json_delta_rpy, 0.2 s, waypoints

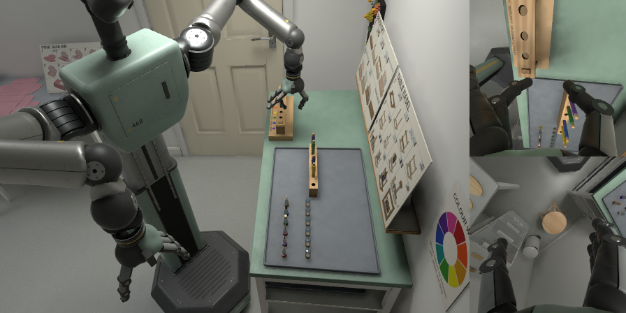R 488 -273 424, 0 0 -100, 0 100 0, 126, tips 0 -75 145, 23 74 147, 0 74 147, -23 74 147. L 153 612 181, -3 -1 -100, 79 61 -3, 48, tips 0 34 145, 23 -102 130, 0 -32 147, -23 -101 131. Base. Camera 932 -333 1114, -57 43 -70, 69 71 -12

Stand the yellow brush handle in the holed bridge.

{"right": {"position": {"x": 0.2, "y": 0.2, "z": -0.4}}, "left": {"position": {"x": 45.8, "y": -31.4, "z": -2.0}, "rotation": {"roll": -0.1, "pitch": -0.1, "yaw": 0.0}, "thumb": {"thumb_x": 0.0, "thumb_y": 0.2, "thumb_z": 0.0}, "index": {"index_x": 0.0, "index_y": 0.2, "index_z": 0.0}, "middle": {"middle_x": 0.0, "middle_y": -0.1, "middle_z": -0.1}, "ring": {"ring_x": 0.0, "ring_y": -1.2, "ring_z": -1.0}}, "base": {"forward": 0.1, "left": -0.1, "turn_left": 0.0}}
